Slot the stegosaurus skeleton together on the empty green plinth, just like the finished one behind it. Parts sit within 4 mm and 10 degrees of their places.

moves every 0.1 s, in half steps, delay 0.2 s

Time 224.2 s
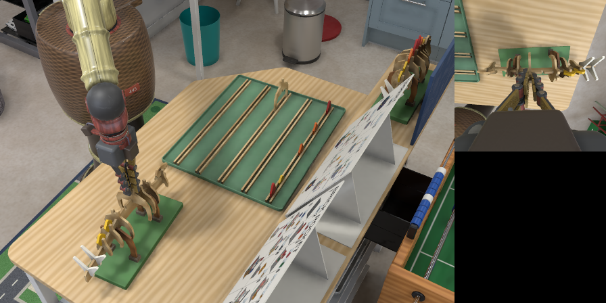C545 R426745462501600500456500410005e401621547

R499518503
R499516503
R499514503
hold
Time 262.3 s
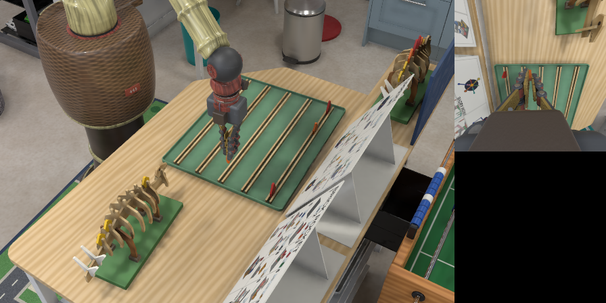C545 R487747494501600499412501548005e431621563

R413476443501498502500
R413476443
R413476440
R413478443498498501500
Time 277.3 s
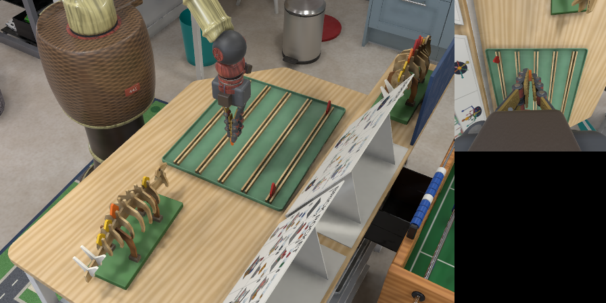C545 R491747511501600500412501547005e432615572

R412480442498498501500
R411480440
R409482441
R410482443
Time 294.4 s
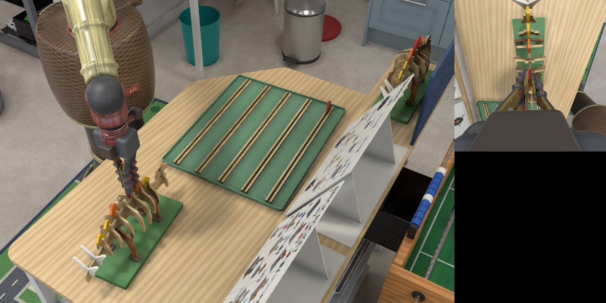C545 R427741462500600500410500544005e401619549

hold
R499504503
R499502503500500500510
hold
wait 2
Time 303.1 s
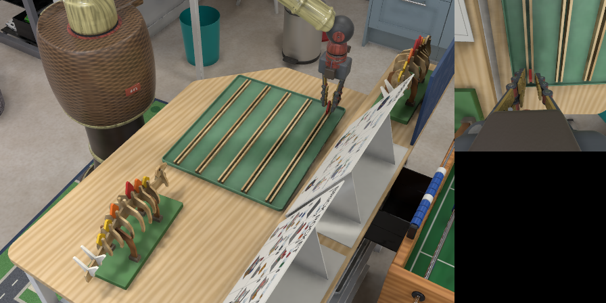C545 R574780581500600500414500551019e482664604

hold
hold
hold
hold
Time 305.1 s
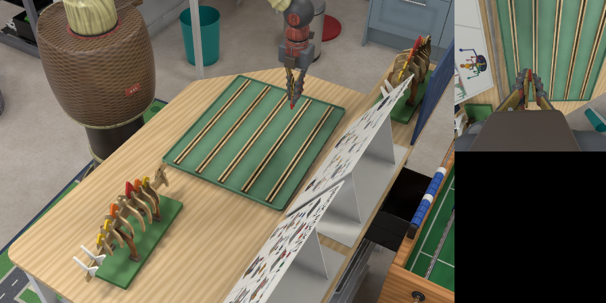C545 R537747550501600500413501550005e458624592

R422462435
R422462435
R420464436498498501500
R420464436
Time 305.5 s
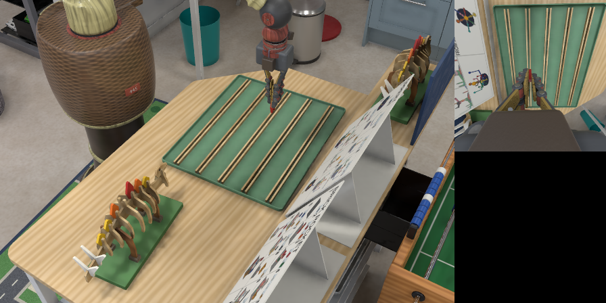C545 R520738537501600501413501549005e446615586

R420464436
R419466434
R419468434499498503500
R421468433
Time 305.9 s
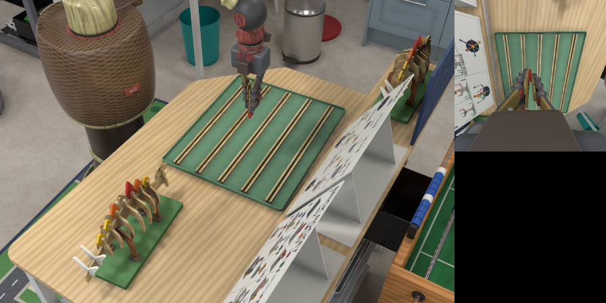C545 R504730523501600500412501548005e436608582

R422470435
R420472436
R417474435500498500500
R417474435
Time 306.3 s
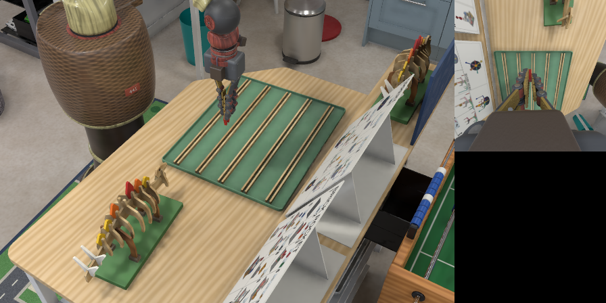C545 R487724508501600500412501547005e426605578

R419476434
R419478434
R419482434
R418484433498498501500
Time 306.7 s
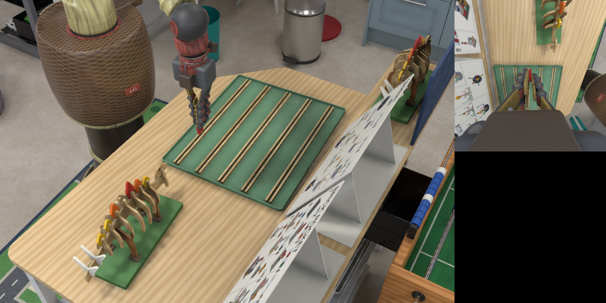C545 R470718494501600500411501546005e417603573

R418488433
R416492434
R416496434498498501500
R417504435
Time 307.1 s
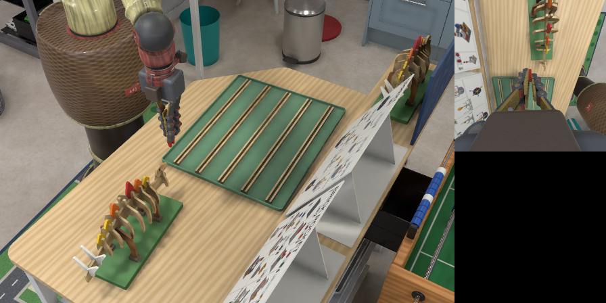C545 R452715479501600500411501546005e410604566

R419510434
R420526436
R426540441498498501500
R441560456
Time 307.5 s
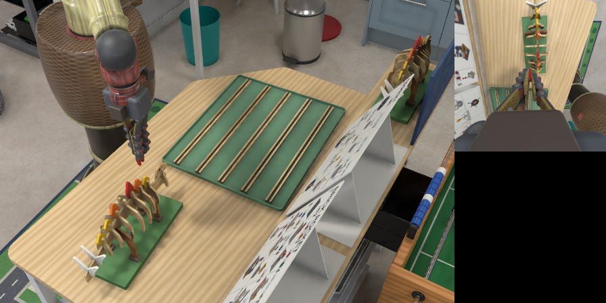C545 R434716464501600500411500545005e403608558

R459570468
R477564484
R492544496
R499522503
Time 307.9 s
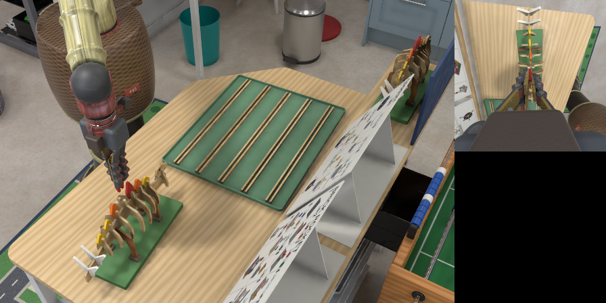C545 R423728454500600500410500544005e398617548

R501506504
hold
hold
hold
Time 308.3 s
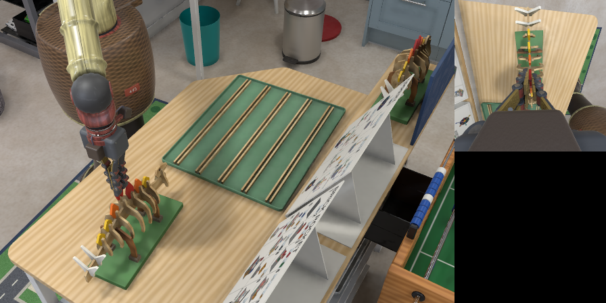C545 R422733454500600500410500544005e398620546

hold
R502500506
R505500507
hold
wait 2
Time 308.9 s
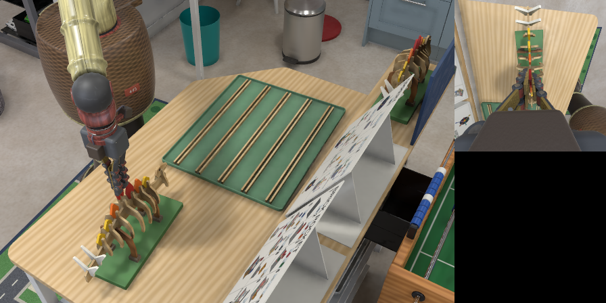C545 R423733454500600500410500544005e399619547

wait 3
R498504504
R499508506
R499510506
R499510503501500497500
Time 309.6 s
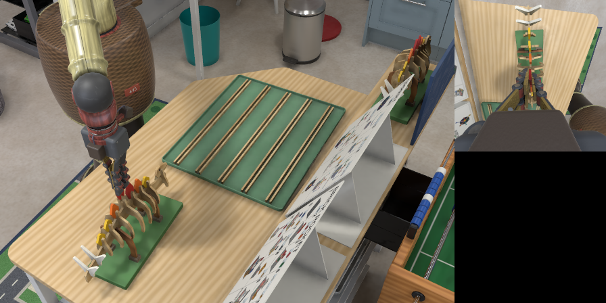C545 R423733454500600500410500544005e399620547

R499512503
R499512503500500500500
R499512503
R501512504
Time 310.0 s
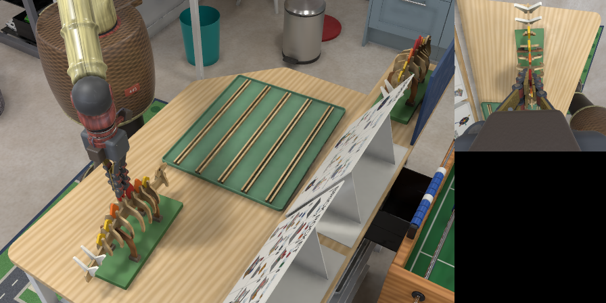C545 R423735454501600500410501544005e398620546

R501514504
R499516506
R498516504
R498518504
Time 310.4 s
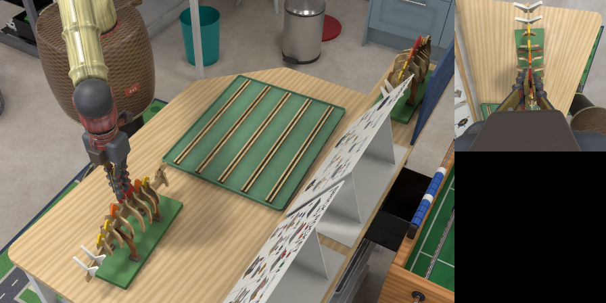C545 R423737454501600500410501544005e399621545

R499518506
R499522506
R501518504
hold
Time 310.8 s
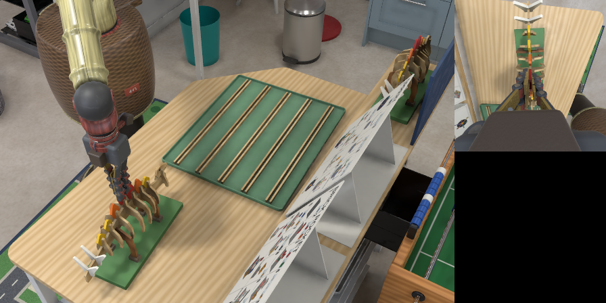C545 R423739454501600500410501544005e399622545

hold
R498504504
R498502504500500500510
hold
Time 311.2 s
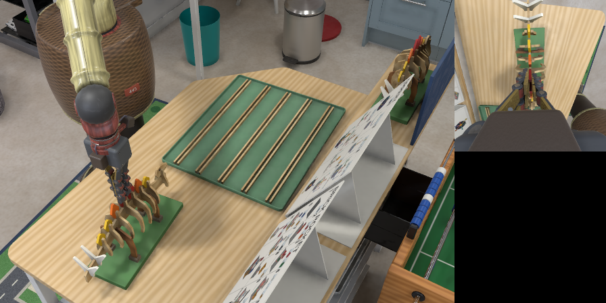C545 R423740454501600500410501544005e399623545

hold
hold
hold
R499500503
hold
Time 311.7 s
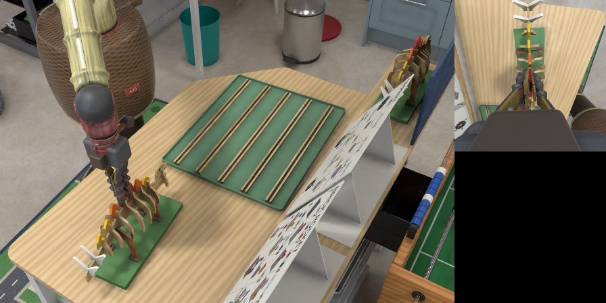C545 R423740455501600500410501544008e399623545

hold
hold
hold
R499482503
R501462504
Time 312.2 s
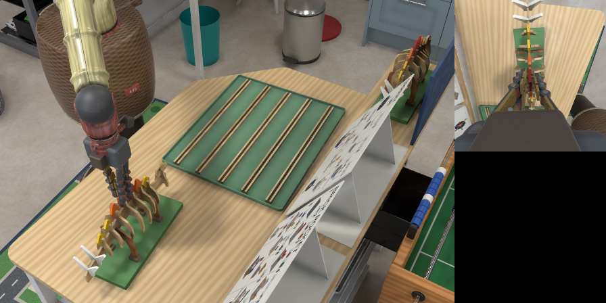C545 R423740455501600500410501544016e399623545

R498434508
R495420521
R488418542
R482432570500500500540
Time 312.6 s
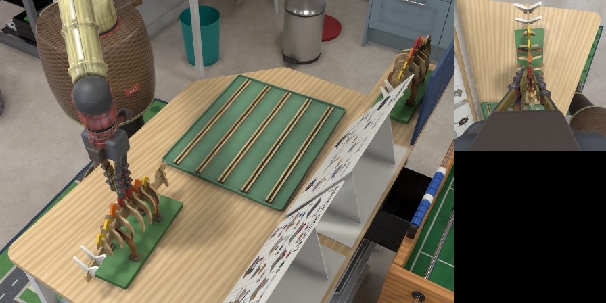C545 R423733455501600500410501544016e398619547

R478452588500500500540
R476468596503500501540
R476482596503500501540
R478490588503500501540
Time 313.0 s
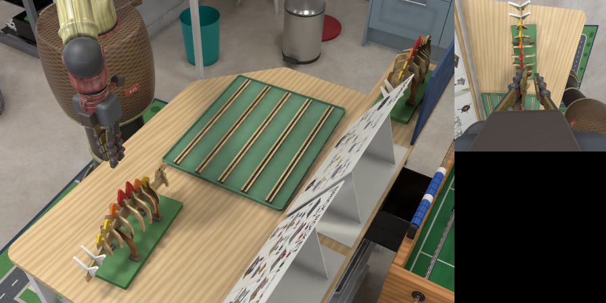C545 R419718468501600499410502544016e395604560

R482498570
R487500548
R492502524
hold
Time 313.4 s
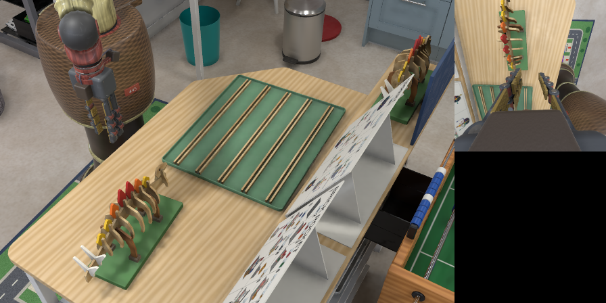C545 R414715486501600499410501544045e391595574

hold
hold
hold
hold
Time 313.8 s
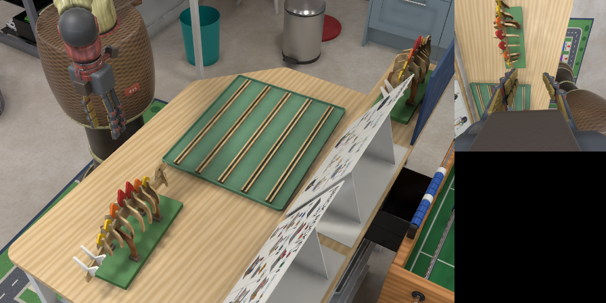C545 R414715488501600500410501544060e391594576

hold
R498502504
hold
hold
hold
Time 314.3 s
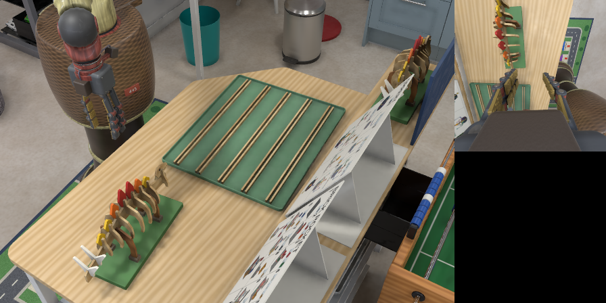C545 R413715488501600500410501544060e391594576

hold
hold
hold
hold
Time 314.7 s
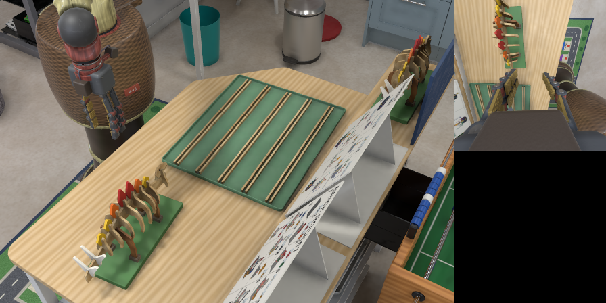C545 R413715489501600500410501544060e391594576

hold
hold
hold
hold
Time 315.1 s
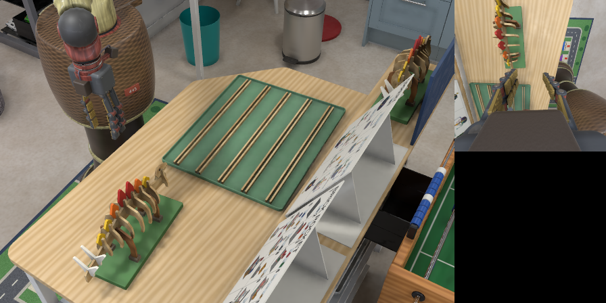C545 R413715488501600500410501544060e391594576

done
